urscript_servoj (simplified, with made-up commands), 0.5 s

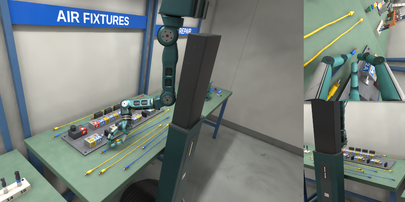R joints -26 -15 90 41 -93 -18, 210 254 44, 9 80 -60, 89 20 40, 18, tips 0 -17 152, 15 9 152, -15 9 152. Torso joints 835. Base. Camera -421 887 730, 48 -78 -41, -82 -57 12
servoj([-0.4542, -0.2535, 1.5678, 0.7131, -1.6269, -0.3209])
rq_move(223)
set_thumb([0.000, -0.017, 0.152])
set_index([0.015, 0.009, 0.152])
set_middle([-0.015, 0.009, 0.152])
set_torso([0.835])
set_base([0.000, 0.000, 0.0000])

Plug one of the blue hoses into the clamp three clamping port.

servoj([-0.4757, -0.2399, 1.5377, 0.7152, -1.6012, -0.3123])
rq_move(224)
set_index([0.015, 0.009, 0.153])
set_middle([-0.015, 0.009, 0.153])
set_base([0.000, 0.000, 0.0005])
